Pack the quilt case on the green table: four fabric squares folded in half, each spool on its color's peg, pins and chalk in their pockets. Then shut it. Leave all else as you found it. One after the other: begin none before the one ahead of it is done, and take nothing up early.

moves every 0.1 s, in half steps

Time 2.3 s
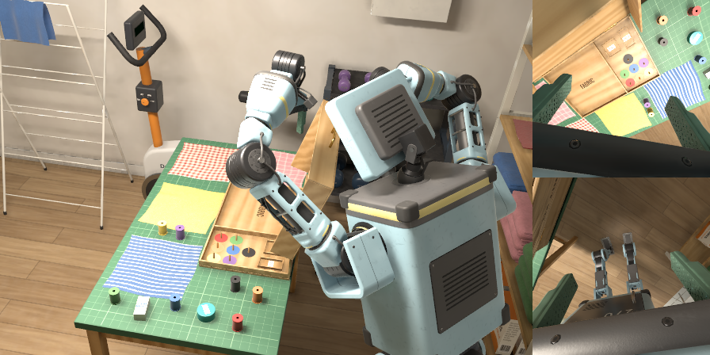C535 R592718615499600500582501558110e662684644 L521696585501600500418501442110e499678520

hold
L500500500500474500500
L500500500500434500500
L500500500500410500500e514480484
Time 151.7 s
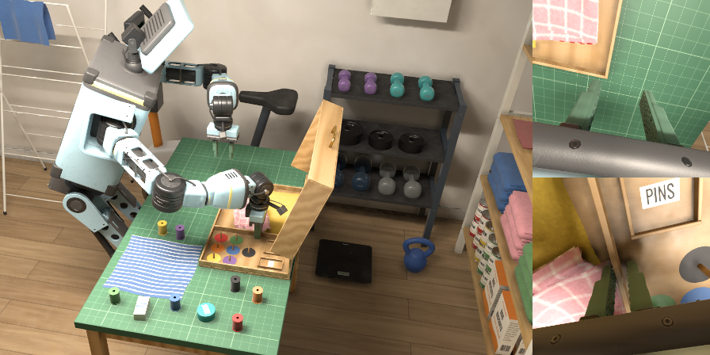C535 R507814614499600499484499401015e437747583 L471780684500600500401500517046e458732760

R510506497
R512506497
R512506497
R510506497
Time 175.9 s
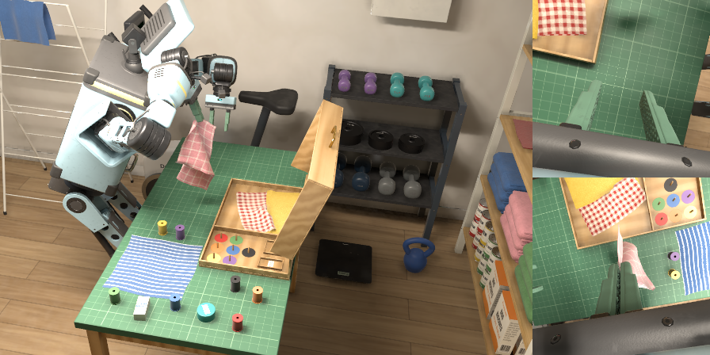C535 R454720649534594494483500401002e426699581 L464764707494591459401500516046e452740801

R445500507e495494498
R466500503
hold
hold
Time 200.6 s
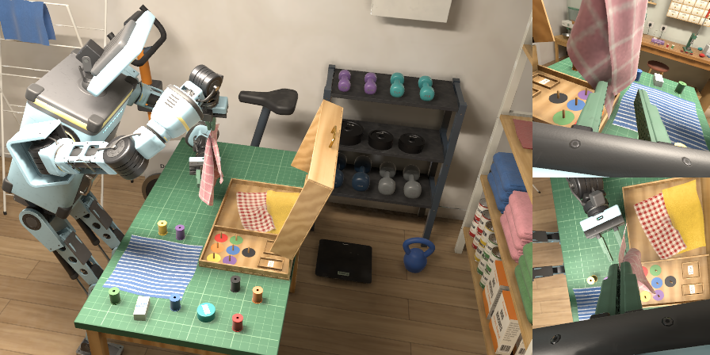C535 R466715627503593537600500492002e412706567 L459773630510509401400500490033e431772758

L500500491
L502500481
L504500476
L505500478500500500503e513492480
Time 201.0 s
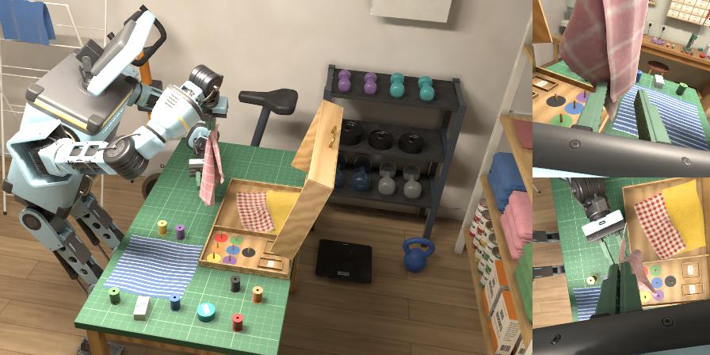C535 R466715627503593537600500492002e412706567 L460773626510509401400500490033e432772755

L503500479
L504502480
L503500488
hold
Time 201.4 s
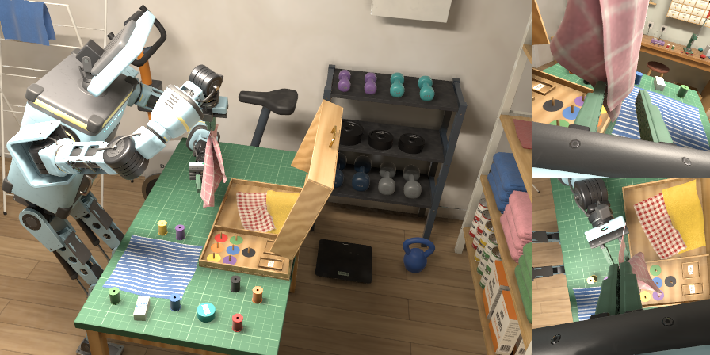C535 R466715627503593537600500492002e412706567 L460773622510509401400500490036e434771751

hold
hold
hold
hold
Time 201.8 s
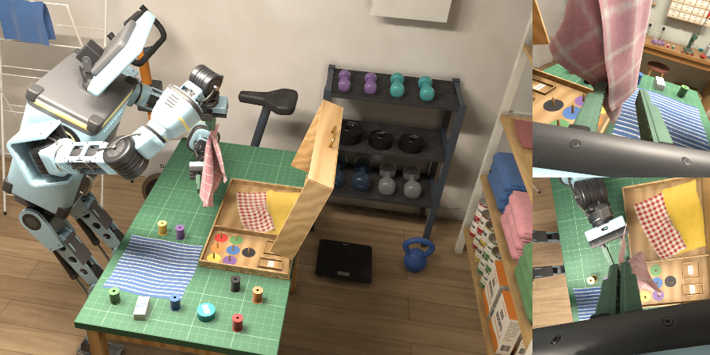C535 R466715627503593537600500492002e412706567 L460773622510509401400500490036e434771751

hold
hold
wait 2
L502500499500500500488
L504500498500500500476
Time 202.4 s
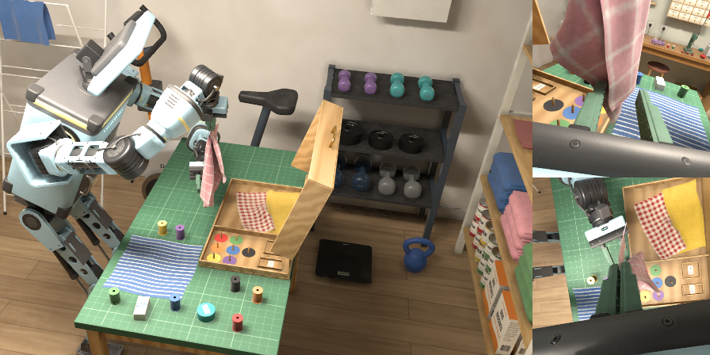C535 R466715627503593537600500492002e412706567 L460773622510509401400500490032e434771751

L503500496
L504500498
L504500498
hold
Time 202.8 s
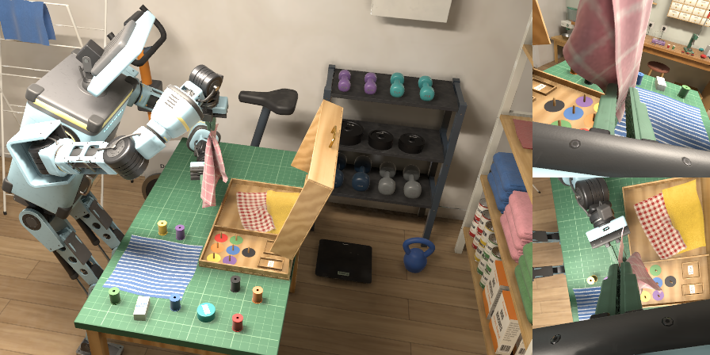C535 R466715627503593537600500492002e412706567 L461774622510509401400500490012e434771751

hold
L500500500500500500496
hold
hold
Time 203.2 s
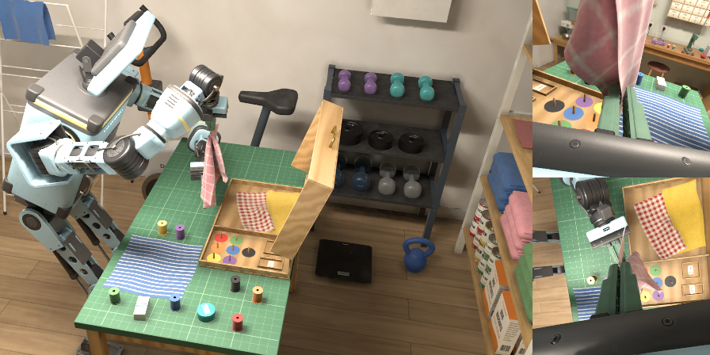C535 R466715627503593537600500492002e412706567 L461774622510509401400500490006e434771751

hold
L500500500500500500495
hold
hold
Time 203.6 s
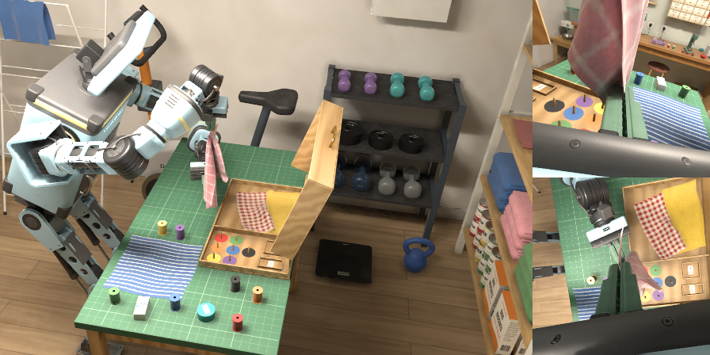C535 R466715627503593537600500492002e412706567 L461774622510509401400500490001e434771751

hold
hold
hold
hold
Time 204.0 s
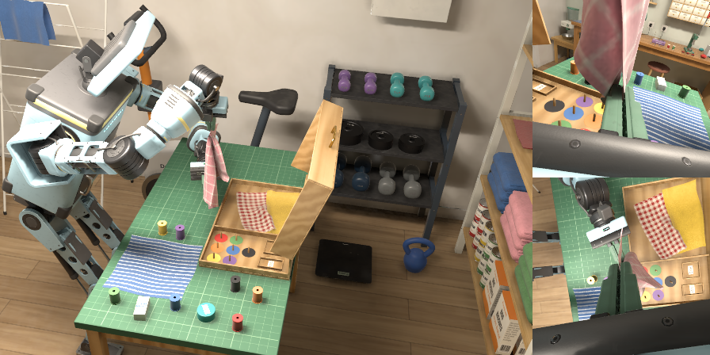C535 R466715627503593537600500492002e412706567 L461774622510509401400500490001e434771751

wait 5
B497500500
B486501500
B471501499
B460501499
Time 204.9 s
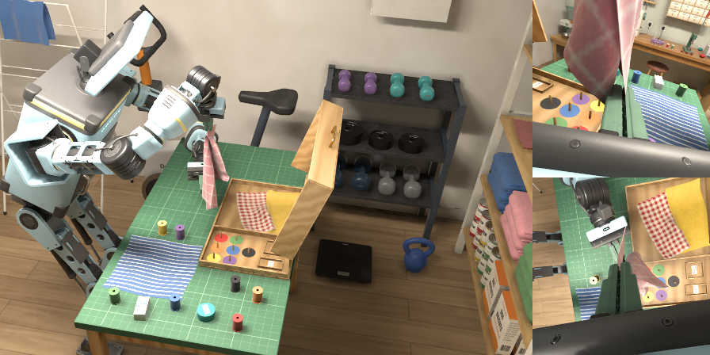C535 R462715628502593538600501492002e406706568 L456774623509509401400499491001e429771752

B458502499
B466502500
B482501500
hold
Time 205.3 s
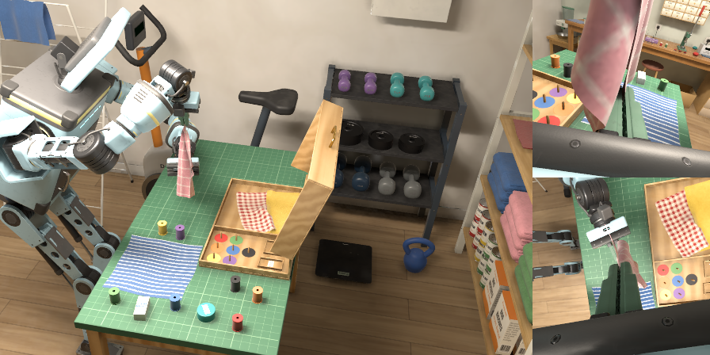C535 R444714631503593537600500492002e392706571 L440773626510509401400500490001e414771755

R512506497
hold
hold
hold
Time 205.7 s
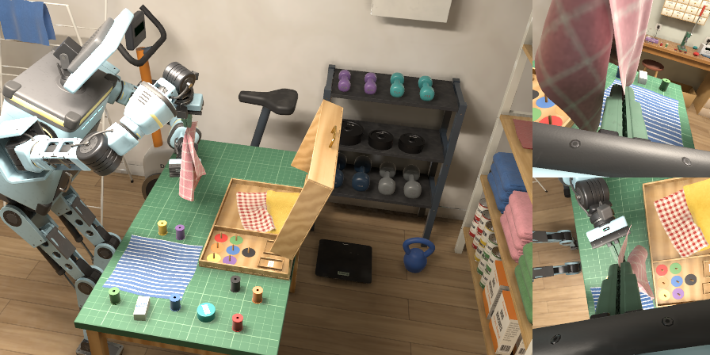C535 R446715630503593537600500492002e393706571 L442774625509509401400500491001e415771754

hold
hold
L500500500
hold
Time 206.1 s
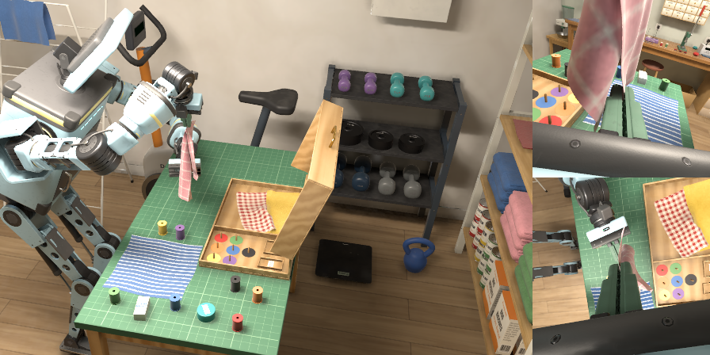C535 R446715631503593537600500492002e393706571 L441774625509509401400500491001e415771754

hold
hold
hold
hold
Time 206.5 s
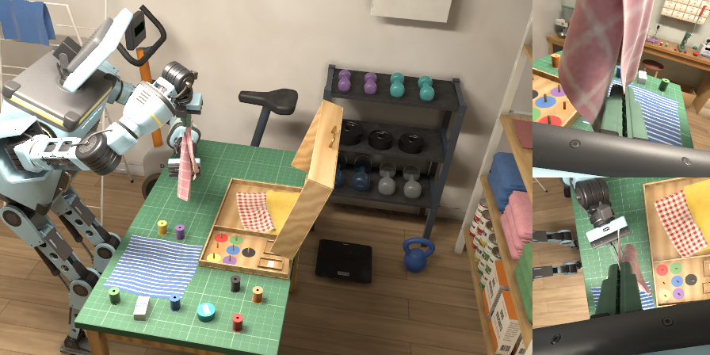C535 R446715631503593537600500492002e393706571 L441774626509509401400500491001e415771755

hold
hold
hold
hold
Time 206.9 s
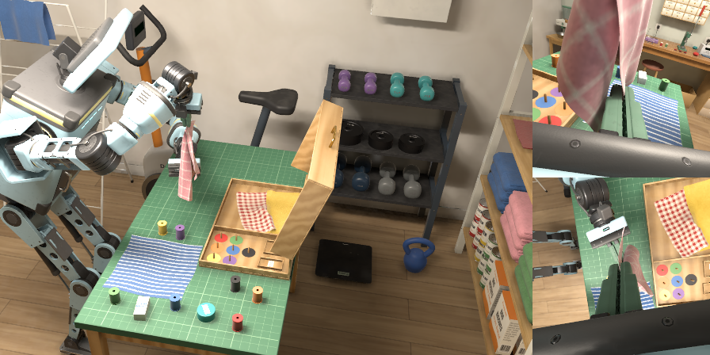C535 R446715631503593537600500492002e393706571 L441774626509509401400500491001e415771755

hold
hold
hold
hold
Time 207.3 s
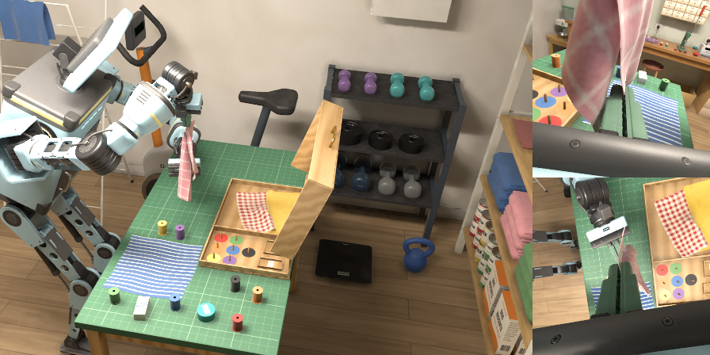C535 R446715631503593537600500492002e393706571 L441774626509509401400500491001e415771755

hold
hold
hold
hold
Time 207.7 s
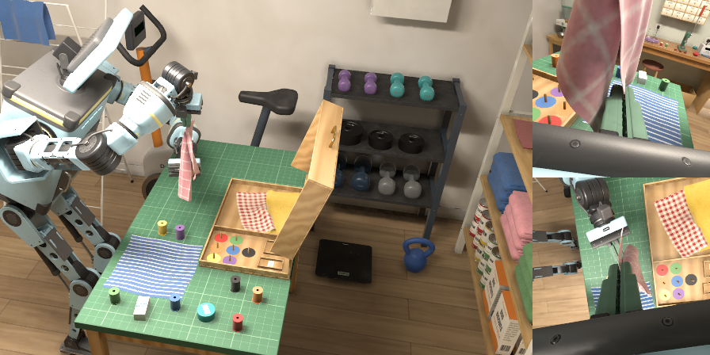C535 R446715631503593537600500492002e393706571 L441774626509509401400500491001e415771755

hold
hold
hold
R500500500501512502500 L505494524510498497500
R499500498504524505500 L510486548519498493500
